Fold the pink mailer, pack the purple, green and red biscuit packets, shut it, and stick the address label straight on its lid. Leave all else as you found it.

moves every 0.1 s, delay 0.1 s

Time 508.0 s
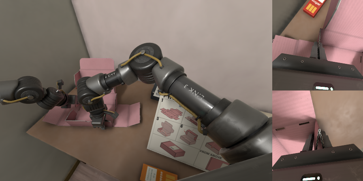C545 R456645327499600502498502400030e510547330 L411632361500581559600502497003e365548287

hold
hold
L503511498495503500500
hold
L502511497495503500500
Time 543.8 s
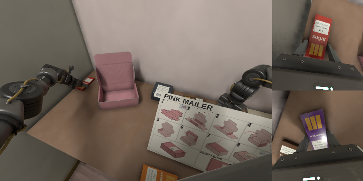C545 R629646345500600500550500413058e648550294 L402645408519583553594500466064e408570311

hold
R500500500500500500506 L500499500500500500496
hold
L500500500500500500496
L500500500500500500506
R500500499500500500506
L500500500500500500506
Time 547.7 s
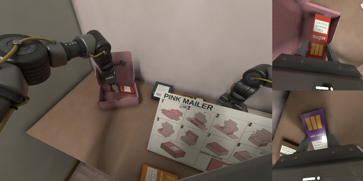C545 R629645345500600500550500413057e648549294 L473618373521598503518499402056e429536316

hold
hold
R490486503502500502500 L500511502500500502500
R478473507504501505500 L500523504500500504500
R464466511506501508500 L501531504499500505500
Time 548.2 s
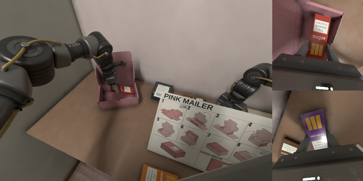C545 R627642346498600501550502413057e648549293 L473621374519598503517500402056e432537316

R454468513507502510500 L499530504499500505500
R446472514508502511500 L497528502
R444475515508502511500 L495524500
R443478514507502510500 L493521499
R442479514506502509500e491490516 L493520498
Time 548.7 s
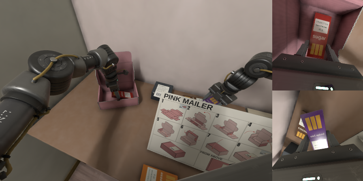C545 R600626353481597516544523413057e647546294 L472635375514599502517500401056e440548317

R443481513505502507500 L495520498
R444480513504502506500 L497517499
R446482511502502505500 L498514499
R450483509501502504500 L498510500500500501519
R456485508501502503500e478487526
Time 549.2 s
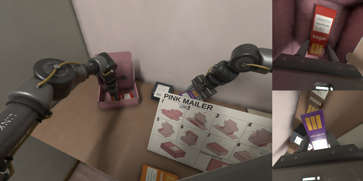C545 R575618359473594521539531413057e641542304 L470643375514599502517500402056e439553317

R465488506501502502500 L500502499500500500500
R479493503
hold
R499499500 L500499500
hold
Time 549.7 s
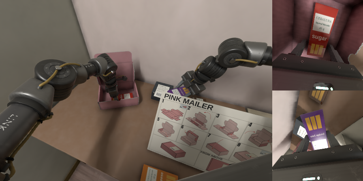C545 R563614361471593523536533413057e634538313 L470644375514599502517500402075e440554317

hold
hold
hold
R488496501499501500500 L500481500500498500500
R475492503 L501461500500496499500
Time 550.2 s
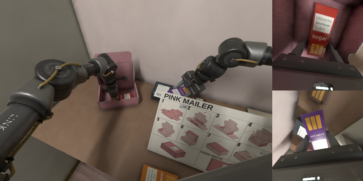C545 R563614361471593523536533413057e634538313 L470644375514599502517500402075e440554317

R463488505499502499500 L500444501500492498500
R459486505499502499500 L499440502500487496500
R457486504498503499500e463483526 L499436504500481494500
R458486504498502499500e459483525 L500436505499474492500
R458487504497502499500e458483523 L498437505497466489500
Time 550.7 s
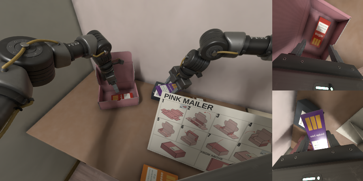C545 R544608363473594521533529410057e620532324 L470615376519598506539498408075e432538316

R457487504497502499500 L495440504495459485500e468475492
R457488503497502498500 L491449501492456482500e459483490
R457488503497502498500 L488458498489454480500e453490488
R457489502497502498500 L484470494486454480500e450502487
R457489502497502498500 L482479491483454479500
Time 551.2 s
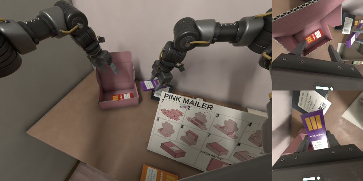C545 R523603365477596517531523408057e598524334 L467589377538591515586471458075e415527312

R456490502497502498500 L479489487480456479500
R456491502497502498500 L477495486478457479500e450523482
R456494501496502498500 L475501483475458479500e452525480
R456495500496502499500 L475505481473460479500e456529479
R456498500496502499500 L474508480471462480500
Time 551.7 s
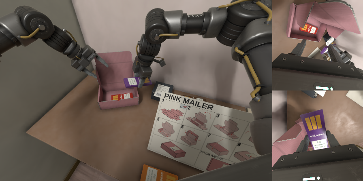C545 R499599366481598510528516405057e570520340 L454586369558579519566441546075e386539302

R456503501496502499500 L473511480468463481500
R459510501495503499500 L472513480466464482500e469524478
R463519502495504499500 L470515479465465483500e470522476
R471528504495504499500 L468516479465468485500e475521476
R479535505494504499500 L467515480468472487500e477516477
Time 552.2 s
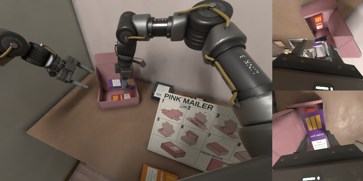C545 R481604367483599503524507403057e550523340 L441591360569571516511468594075e373550293

R488537509495504499500 L468511484475479490500e480506478
R493535511497504500500 L472507488484487494500
R497528512498502500500 L483503493492494497500
R498520512499501500500
R499510508
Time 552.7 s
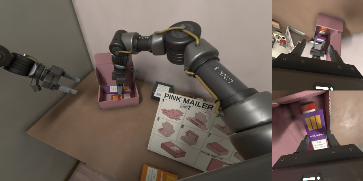C545 R476620371485599497518500402057e538536340 L428596354573567514482500598075e364554283

R500503503 L501500500
hold
hold
hold
R500500500
R500502501
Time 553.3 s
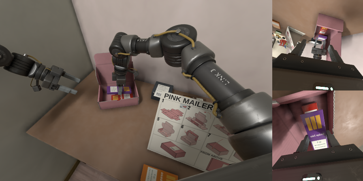C545 R475622373484599497518500402057e535538340 L428596354573567513482500598075e364554284

R501512503500500498500
R502523505500500495500
R502531506501500492500
R502532505502500491500
R502528503502500492500
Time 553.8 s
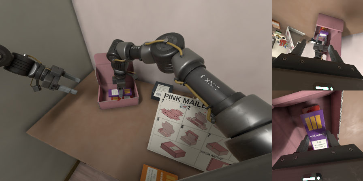C545 R476632375492600498518499402057e529543338 L428596354573567513482500598075e364554283

R502521501502500494500
R502513501
R501509500501500498518
hold
hold
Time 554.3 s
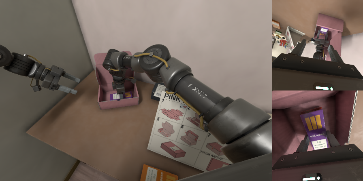C545 R476640376500600500518500402057e519551334 L428596354573567513482500598075e364554283

R500500500
hold
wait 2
R500499500 L500499500
R500495500e500493500 L500495500e500494500
R500490500e500487500 L500490500e500489500
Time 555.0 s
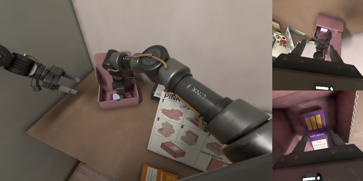C545 R476640376500600500518500402075e519551334 L428596354573567513482500598075e364554284

R500484500e500482500 L500484499e500483500
R501480499e500480500 L500480499e500480500
R501475500e500476500 L500475499e500475500
R501471500e501472500 L501471500e500473501
R500469500e501471500 L501469500e500472501
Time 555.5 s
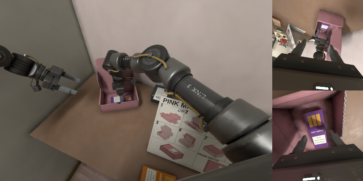C545 R477641376500600500518500402075e519549334 L428596354573567513482500598075e364553283

R500470500e501472500 L501470500e500473501
R500474500e500475500 L500474500e500475500
R500476500e500477500 L500477500e500476500
R500478500e500478500 L500478500e500477500
R500478500e500477500 L500477500e500477500
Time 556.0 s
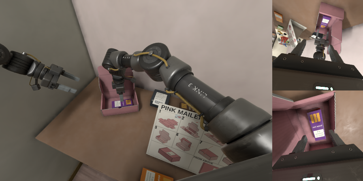C545 R476639376500600500518500402075e519549334 L428594354573567514482499598075e364553284

R501477499e500477500 L500477499e500478500
R500476499e500476500 L500476499e500477500
R500476500e500476500 L500476499e500476500
R500477500e499476500 L500476500e500475500
R500476500e500476500 L500476500e500475501
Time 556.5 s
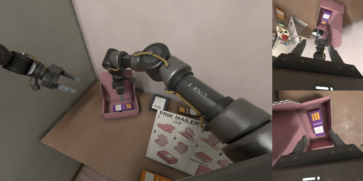C545 R476639376500600500518500402075e519550334 L428594354573567513482500598075e364554284

R500475500e500475500 L501475500e500475501
R501475500e500475500 L501475500e500475501
R501476500e500476500 L501476500e500476500
R500475500e500476500 L500475500e500475500
R500477500e500477500 L500477500e500477500
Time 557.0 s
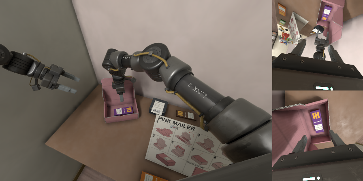C545 R477639376500600500518500402075e519550334 L428594354573567513482500598075e364554284

R500478500e500478500 L500478500e500478500
R500481499e499481500 L500481500e500480500
R500485500e498484499 L500485500e500482500
R500491500e499489499 L500491500
hold
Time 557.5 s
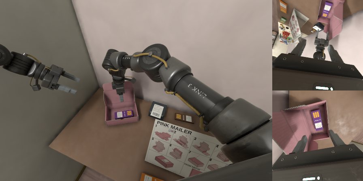C545 R476640376500600500518500402075e519551334 L428595354573567513482499598075e364554284

hold
L500499500
hold
hold
R505497482499501500505
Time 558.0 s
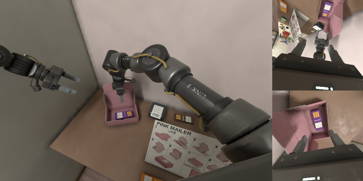C545 R476641376500600500518500402075e519551334 L428596354573567513482500598075e364554283

R508496464499502500500
R505498449499503501500
R500503441499504501500
R495508437498505502500
R492511437498505502500e509511503
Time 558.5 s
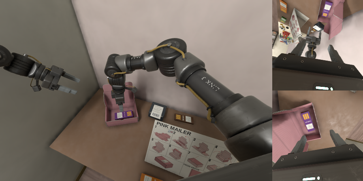C545 R477641355499600499513499401080e531548339 L428596354573567513482500598075e363554283

R494514438498506503500e507512502
R499516439499507503500
R510517442499507505500
R520517446500507506500
R531517451501508507500
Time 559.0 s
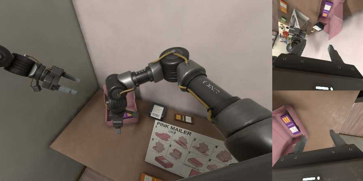C545 R478649325492600498502498400080e537556341 L428596354573567513482500598075e364555283

R538516456501508508500
R543517461501508508500e536525503
R546517464501507508500e538525501
R548518466500507507500
R548519467498507507500
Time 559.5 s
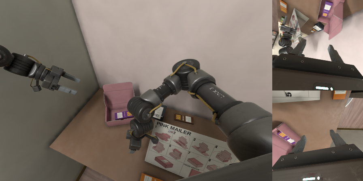C545 R500658303478597503487500401080e557572342 L428596354573567513482500598075e364555283

R547522467497507507500
R546524466495507507500
R544525464494506505500
R544525462494506504500
R544524462494506502500
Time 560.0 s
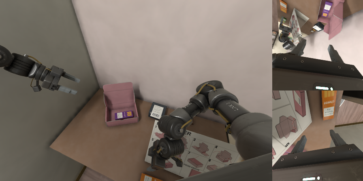C545 R523670285468595498476490403080e591593330 L428596354573567513482500598075e364555283

R547522462494506500500
R549518464495506499500
R551514466497506498500
R553510468499505496500
R553507469500504495500
